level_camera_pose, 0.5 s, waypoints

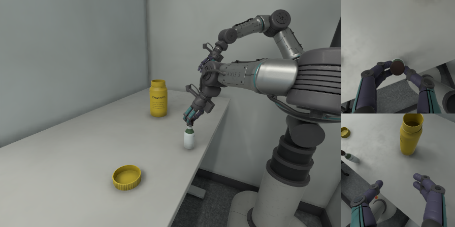R 148 117 766, -55 82 -15, -25 0 97, 48, tips 0 -30 96, 8 29 97, -8 29 97. L 70 229 487, -29 90 32, 77 2 63, 13, tips 0 12 96, 8 -14 96, -8 -12 96. Camera 336, 1 39 92, 100 -2 0
R537529441445582485475500597048t500500500i500500500m500500500 L518557372471590532577502563013t500500500i500500500m500500500

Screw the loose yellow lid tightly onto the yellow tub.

Rt500501500 L517558372471590533577502563000t500479489i500519491m500519490
